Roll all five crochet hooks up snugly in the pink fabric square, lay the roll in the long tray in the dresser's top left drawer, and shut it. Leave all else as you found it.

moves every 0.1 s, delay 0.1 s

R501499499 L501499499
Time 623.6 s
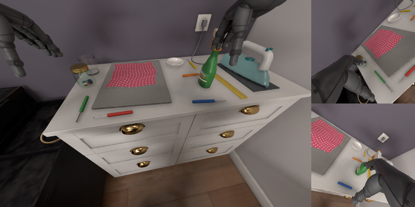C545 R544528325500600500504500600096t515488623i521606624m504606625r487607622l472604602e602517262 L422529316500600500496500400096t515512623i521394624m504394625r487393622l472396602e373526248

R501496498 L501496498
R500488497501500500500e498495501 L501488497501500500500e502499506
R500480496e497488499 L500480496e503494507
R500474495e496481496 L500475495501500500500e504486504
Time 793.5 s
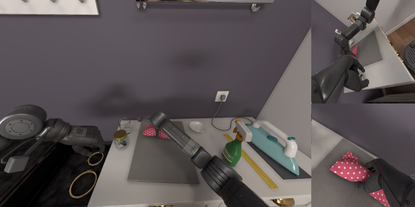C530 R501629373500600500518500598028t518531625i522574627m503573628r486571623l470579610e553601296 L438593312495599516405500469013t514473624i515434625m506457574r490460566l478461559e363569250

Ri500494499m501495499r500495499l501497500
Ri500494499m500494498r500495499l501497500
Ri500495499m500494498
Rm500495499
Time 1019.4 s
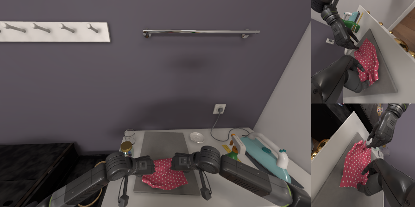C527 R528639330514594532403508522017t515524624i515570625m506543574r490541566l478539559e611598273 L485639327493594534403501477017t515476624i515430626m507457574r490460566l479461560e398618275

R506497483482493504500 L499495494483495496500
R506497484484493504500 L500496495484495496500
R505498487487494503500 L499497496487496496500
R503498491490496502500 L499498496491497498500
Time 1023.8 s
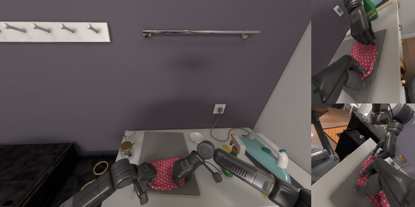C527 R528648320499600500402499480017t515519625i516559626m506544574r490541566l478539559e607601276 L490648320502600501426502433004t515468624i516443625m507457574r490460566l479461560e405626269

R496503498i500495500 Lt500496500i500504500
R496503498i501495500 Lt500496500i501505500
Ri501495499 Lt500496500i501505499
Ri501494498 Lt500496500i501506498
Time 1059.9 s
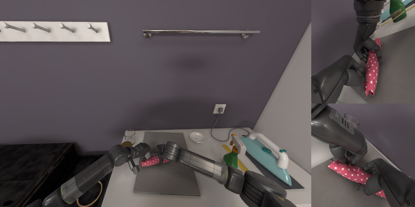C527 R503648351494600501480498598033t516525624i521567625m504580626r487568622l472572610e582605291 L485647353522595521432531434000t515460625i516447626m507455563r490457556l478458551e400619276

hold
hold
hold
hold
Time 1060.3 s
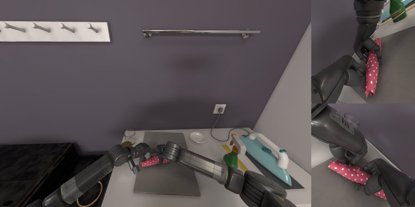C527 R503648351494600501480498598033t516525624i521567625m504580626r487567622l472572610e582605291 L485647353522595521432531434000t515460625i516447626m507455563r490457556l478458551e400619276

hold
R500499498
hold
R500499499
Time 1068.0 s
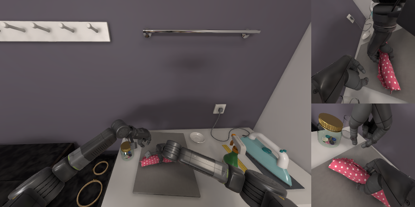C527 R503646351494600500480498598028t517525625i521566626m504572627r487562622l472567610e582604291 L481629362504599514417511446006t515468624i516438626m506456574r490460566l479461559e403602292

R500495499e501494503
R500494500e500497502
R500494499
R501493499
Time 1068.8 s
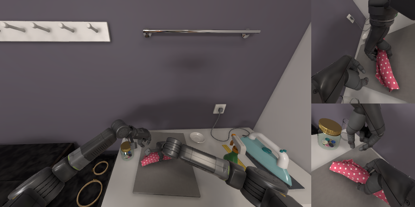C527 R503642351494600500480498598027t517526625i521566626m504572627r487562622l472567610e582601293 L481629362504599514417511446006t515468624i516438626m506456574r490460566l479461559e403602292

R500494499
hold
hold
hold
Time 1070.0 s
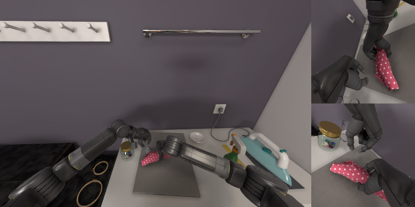C527 R503640351494600500480499598027t517527625i521566626m504572627r487562622l472567610e582601293 L481629362504599514417511446006t515468624i516438626m506456574r490460566l479461559e403602292

hold
hold
hold
hold
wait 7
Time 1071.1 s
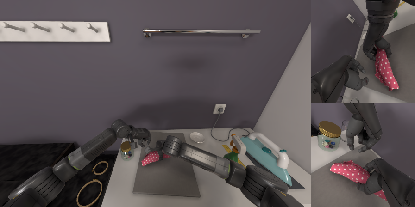C527 R503640351494600500480499598027t517527625i521566626m504572627r487562622l472567610e582601293 L481629362504599514417511446006t515468624i516438626m506456574r490460566l479461559e403602292

hold
hold
hold
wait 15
L495489494501501501500
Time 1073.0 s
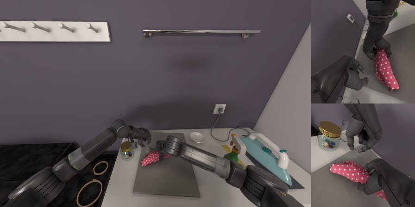C527 R503640351494600500480499598027t517527625i521566626m504572627r487562622l472567610e582601293 L481629362504599514417511446006t515468624i516438626m506456574r490460566l479461559e403602292

L489479487501503502500
L480475478500505502500e477485492
L473478471500506503500
L468482468500506503500
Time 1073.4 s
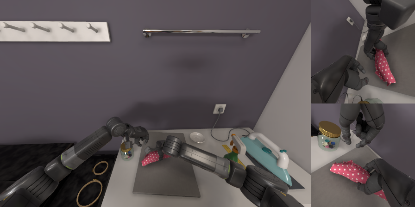C527 R503640351494600500480499598027t517527625i521566626m504572627r487562622l472567610e582601293 L478623358502599515415510448006t515468624i516438626m506456574r490460566l479461559e398599290

L467486466500505503500
L467488465500505503500
R501497500499500500500 L467490465500505503500
R501495500499499501500 L467492465500505502500
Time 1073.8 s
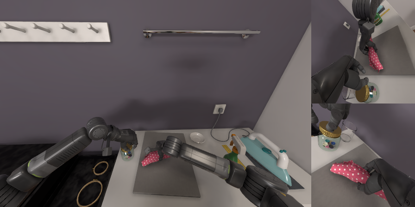C527 R503640351494600500480499598027t517527625i521566626m504572627r487562622l472567610e583601293 L463616343499599516410506456006t515468624i516438626m506456574r490460566l479461559e384594280

R501494499500500502500 L467493465500505502500
R501494499500500502500 L466493465500506503500
R501494499500500502500 L469494467500506504500
R502493499499500503500 L475495473499506503500
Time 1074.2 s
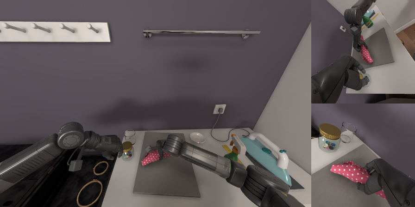C527 R503638351493600499479499598027t517527625i521566626m504572627r487562622l472567610e583600293 L448613328497598517407503463006t515468624i516438626m506456574r490460566l479461559e370586265

R502492499499500503500 L482497481499505502500
R502492500500500503500 L492498490
R501492500500500503500 L498499496
R501493500499500503500
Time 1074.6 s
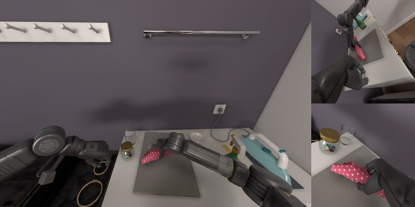C527 R503635351489599499479499598027t517527625i521566626m504572627r487562622l472567610e585600293 L440612320495598517405500470006t515468624i516438626m506456574r490460566l479461559e365578254

R501493500499500503500
R501494499
R501495499500500502500
R502495499500500502500
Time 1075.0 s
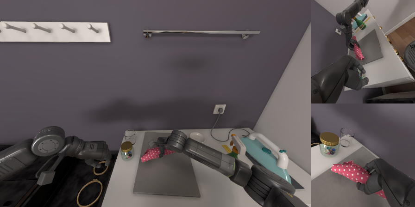C527 R503633351485599497479499598027t517527625i521566626m504572627r487562622l472567610e586599293 L439612320495598517405500470006t515468624i516438626m506456574r490460566l479461559e364578254

hold
R501498499
hold
hold
hold
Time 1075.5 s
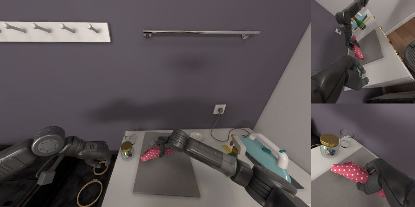C527 R503632351483599497479499598027t517527625i521566626m504572627r487562622l472567610e586599293 L439612320495598517405500470006t515468624i516438626m506456574r490460566l479461559e364578254

hold
R501490499500500502500
R501481499499501503500
R502478499499501503500
R504478498499501503500
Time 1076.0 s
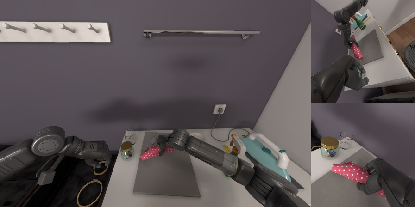C527 R503629351481598497480499598027t517527625i521566626m504572627r487562622l472567610e587598293 L439612320495598517405500470006t515468624i516438626m506456574r490460566l479461559e364578254

R508477497499502503500
R512476495499502502500
R518473492500502502500e516487498
R522469490500503502500
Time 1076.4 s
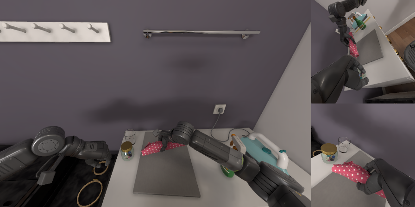C527 R506619350478597496482500598027t517527625i521566626m504572627r487562622l472567610e589595293 L439612320495598517405500470006t515468624i516438626m506456574r490460566l479461559e364578254

R525469490499503502500
R524469490499503502500
R524470490500503501500
R524469490500503501500
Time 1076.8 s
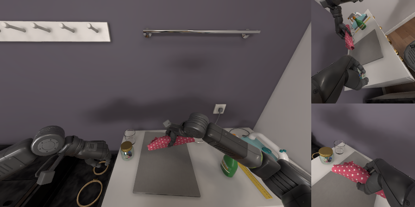C527 R515606346474597497487500599027t517527625i521566626m504572627r487562622l472567610e597589291 L439612320495598517405500470006t515468624i516438626m506456574r490460566l479461559e364578254

R524469489500503502500
R524469489499503502500
R523470490499503501500
R521472491500503501500
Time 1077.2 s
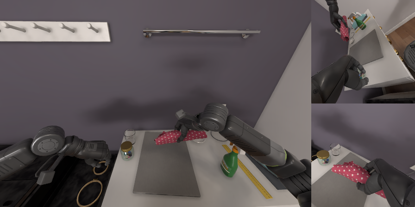C527 R525593342472596498492500600027t517527625i521566626m504572627r487562622l472567610e604583288 L439612320495598517405500470006t515468624i516438626m506456574r490460566l479461559e364578254

R518477493500502501500
R513484494499501501500
R507491497
R503496499
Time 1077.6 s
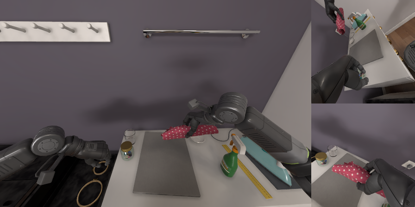C527 R532584339471596498495500600026t517527625i521566626m504572627r487562622l472567610e609579285 L439612320495598517405500470006t515468624i516438626m506456574r490460566l479461559e364578254

hold
R500499499
hold
hold
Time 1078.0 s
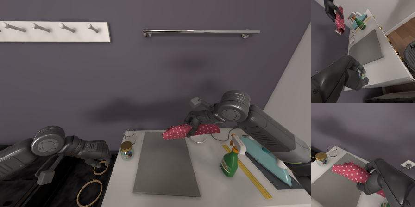C527 R533583339471596498495500600026t517527625i521566626m504572627r487562622l472567610e609578285 L439612320495598517405500470006t515468624i516438626m506456574r490460566l479461559e364578254

hold
B498500500
B496499500
B494499501
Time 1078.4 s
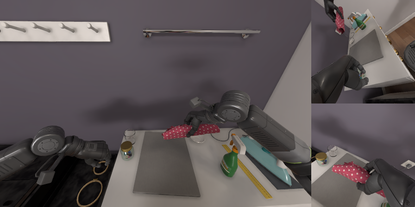C527 R533583339471596498495501600026t517527625i521566626m504572627r487562622l472567610e609578285 L439612320495598517405500470006t515468624i516438626m506456574r490460566l479461559e364578254

L501498498 B493499501
B492499501
B492499500
B491499501
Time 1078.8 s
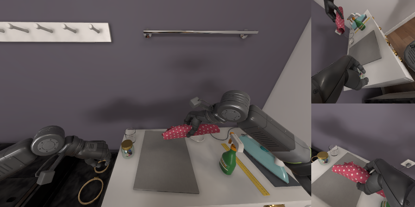C527 R533583339471596498495500600026t517527625i521566626m504572627r487562622l472567610e609578286 L439612320495598517405500470006t515468624i516438626m506456574r490460566l479461559e364578255

B490499501
B490498501
B490498501
B490499501
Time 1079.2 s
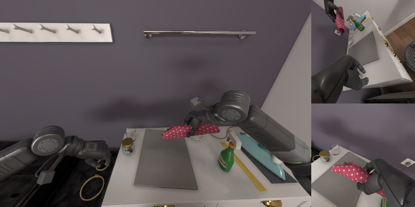C527 R533583339471596498495500600026t517527625i521566626m504572627r487562622l472567610e609578286 L439612320495598517405500470006t515468624i516438626m506456574r490460566l479461559e364578255

B491499501
B492499501
B493499501
B494499500
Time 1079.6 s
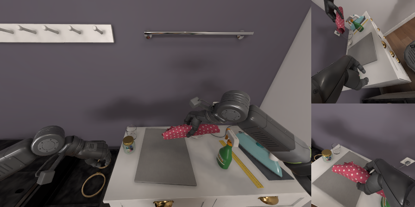C527 R533583339471596498495500600026t517527625i521566626m504572627r487562622l472567610e609578286 L439612320495598517405500470006t515468624i516438626m506456574r490460566l479461559e364578255

B495499500
B496499500
hold
hold
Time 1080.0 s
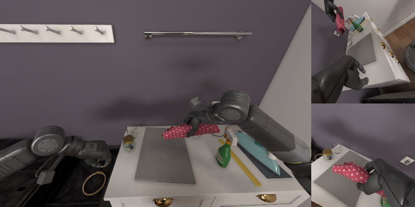C527 R533583339471596498495500600026t517527625i521566626m504572627r487562622l472567610e609578285 L439612320495598517405500470006t515468624i516438626m506456574r490460566l479461559e364578254

B499500500
B497500500
B495500501
B494499501
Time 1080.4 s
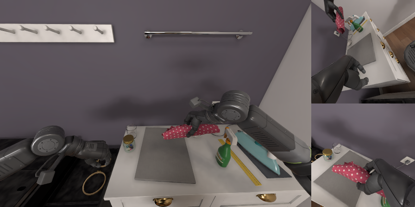C527 R533583339471596498495501600026t517527625i521566626m504572627r487562622l472567610e609578285 L439612320495598516405500470006t515468624i516438626m506456574r490460566l479461559e364578254

B492499501
B491499501
B491499501
B491498501
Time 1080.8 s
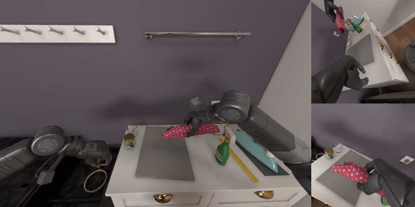C527 R533583339471596498495500600026t517527625i521566626m504572627r487562622l472567610e609578286 L439612320495598517405500470006t515468624i516438626m506456574r490460566l479461559e364578255

B490498501
B490499501
B490499500
B491499500
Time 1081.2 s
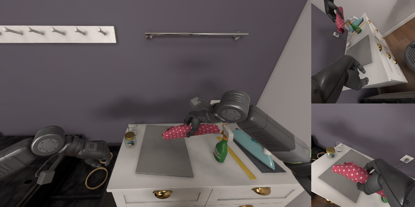C527 R533583339471596498495500600026t517527625i521566626m504572627r487562622l472567610e609578286 L439612320495598517405500470006t515468624i516438626m506456574r490460566l479461559e364578255

B492499501
B493499501
B494499501
B495499500
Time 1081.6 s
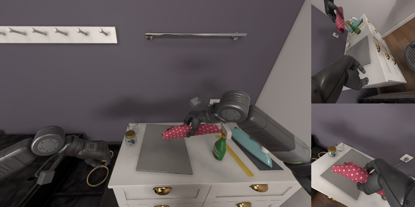C527 R533583339471596498495500600026t517527625i521566626m504572627r487562622l472567610e609578286 L439612320495598517405500470006t515468624i516438626m506456574r490460566l479461559e364578255

B497499500
hold
B499500500
B498500500
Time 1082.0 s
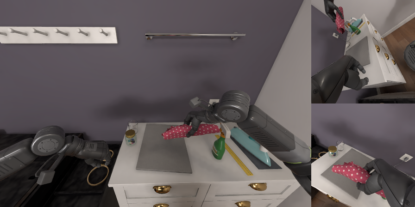C527 R533583339471596498495500600026t517528625i521566626m504572627r487562622l472567610e609578285 L439612320495598517405500470006t515468624i516438626m506456574r490460566l479461559e364578254

B496500501
B495499501
B494499501
B492499500
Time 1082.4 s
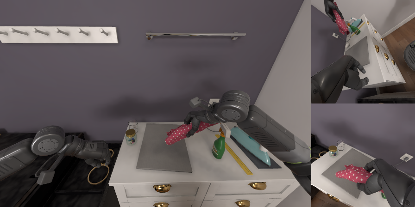C527 R533583339471596498495500600026t517528625i521566626m504572627r487561622l472567610e609578285 L439612320495598517405500470006t515468624i516438626m506456574r490460566l479461559e364578254

B491499500
B491499501
B491499501
B490498501
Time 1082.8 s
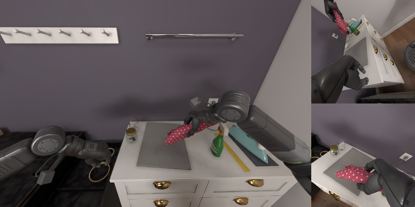C527 R533583339471596498495500600026t517528625i521566626m504572627r487561622l472567610e609578285 L439612320495598517405500470006t515468624i516438626m506456574r490460566l479461559e364578254

B490498501
B490499501
B491499501
B492499501
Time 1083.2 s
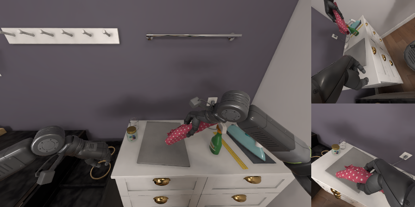C527 R532583339471596498495500600026t517528625i521566626m504572627r487561622l472567610e609578286 L439612320495598517405500470006t515468624i516438626m506456574r490460566l479461559e364578255

B493499501
B494499500
B495499500
hold
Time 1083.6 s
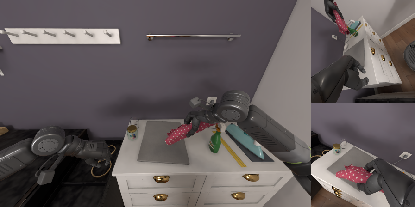C527 R533583339471596498495500600026t517528625i521566626m504572627r487561622l472567610e609578285 L439612320495598517405500470006t515468624i516438626m506456574r490460566l479461559e364578254

B499500500
B499500500
B498500500
B496499501
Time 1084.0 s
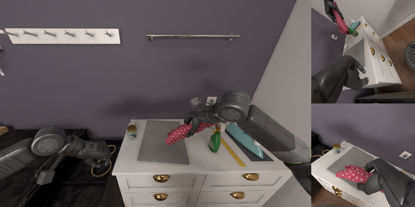C527 R533583339471596498495500600026t517528625i521566626m504572627r487561622l472567610e609578285 L439612320495598517405500470006t515468624i516438626m506456574r490460566l479461559e364578254

B495499501
B494499501
B492499500
B491499501
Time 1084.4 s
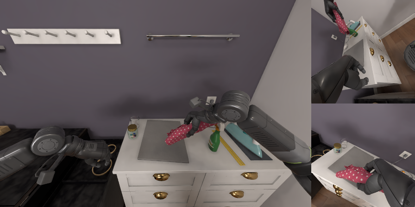C527 R533583339471596498495500600026t517528625i521566626m504572627r487561622l472567610e609578285 L439612320495598517405500470006t515468624i516438626m506456574r490460566l479461559e364578255

B491499501
B490499501
B490499501
B490498501
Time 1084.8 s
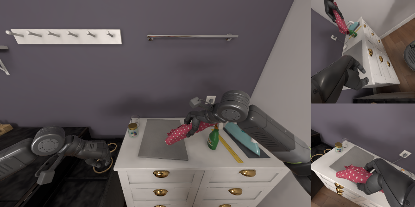C527 R533583339471596498495500600026t517528625i521566626m504572627r487561622l472567610e609578285 L439612320495598517405500470006t515468624i516438626m506456574r490460566l479461559e364578255

B490498501
B491499500
B492499500
B493499501
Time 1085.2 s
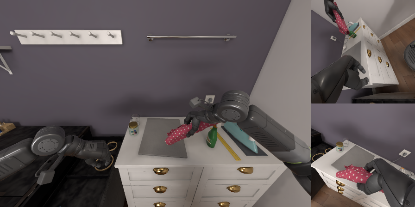C527 R532583339471596498495500600026t517528625i521566626m504572627r487561622l472567610e608578286 L439612320495598517405500470006t515468624i516438626m506456574r490460566l479461559e364578255

B494499501
B496500500
B498500500
hold
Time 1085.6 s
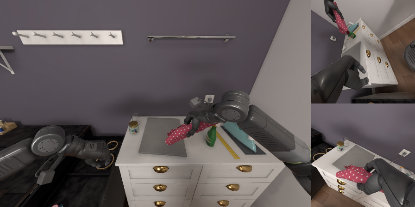C527 R533583339471596498495500600026t517528625i521566626m504572627r487561622l472567610e609578286 L439612320495598517405500470006t515468624i516438626m506456574r490460566l479461559e364578255

B499499500
B498499500
B496500501
B494500501
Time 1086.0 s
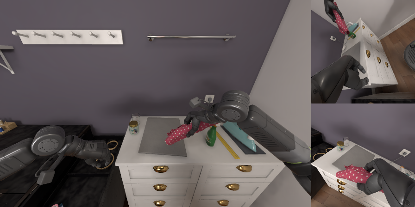C527 R533583339471596498495501600026t517528625i521566626m504572627r487561622l472567610e609578285 L439612320495598517405500470006t515468624i516438626m506456574r490460566l479461559e364578254

B493499500
B492499500
B491499501
B491498501
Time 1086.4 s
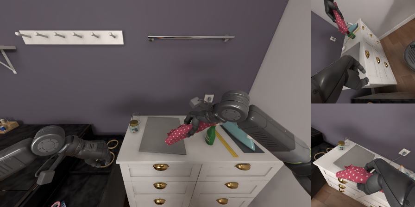C527 R533583339471596498495500600026t517528625i521566626m504572627r487561622l472567610e609578286 L439612320495598517405500470006t515468624i516438626m506456574r490460566l479461559e364578255

B491498501
B490499501
B490499501
B490499501
